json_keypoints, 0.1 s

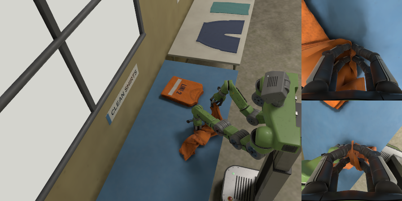R 408 -311 1042, 37 7 -92, -87 -32 -38, 0, tips 19 -6 147, 18 9 148, -18 8 148, -18 -7 147. L 518 -190 838, 0 0 -100, 43 -91 0, 0, tips 18 6 147, 18 -10 148, -18 -9 148, -18 8 148. Base. Camera 280 1030 2710, 30 -58 -76, -94 -31 -13
{"right": {"points": [363.3, -319.2, 1153.1, 417.0, -308.0, 1045.9, 399.6, -314.4, 1038.4], "thumb": [19.3, -6.5, 147.3], "index": [18.4, 9.2, 147.7], "middle": [-18.4, 7.7, 147.7], "ring": [-18.4, -7.3, 147.5]}, "left": {"points": [517.7, -190.8, 958.3, 522.2, -199.5, 838.3, 513.7, -181.4, 838.3], "thumb": [18.2, 5.6, 147.1], "index": [18.4, -10.2, 147.6], "middle": [-18.4, -8.8, 147.9], "ring": [-18.4, 7.8, 148.2]}, "base": [0.0, 0.0, 0.000]}

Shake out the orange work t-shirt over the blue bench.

{"right": {"points": [363.7, -319.3, 1153.0, 417.2, -308.1, 1045.7, 399.8, -314.6, 1038.2], "thumb": [18.3, 29.2, 121.4], "index": [18.4, -39.9, 107.7], "middle": [-18.4, -40.1, 107.0], "ring": [-18.4, 40.1, 107.0]}, "left": {"points": [518.1, -188.6, 969.6, 522.6, -197.1, 849.6, 513.8, -179.1, 849.7], "thumb": [18.3, -29.6, 121.5], "index": [18.4, 39.8, 106.9], "middle": [-18.4, 40.8, 106.3], "ring": [-18.4, -42.0, 105.5]}, "base": [-0.1, 0.0, 0.000]}
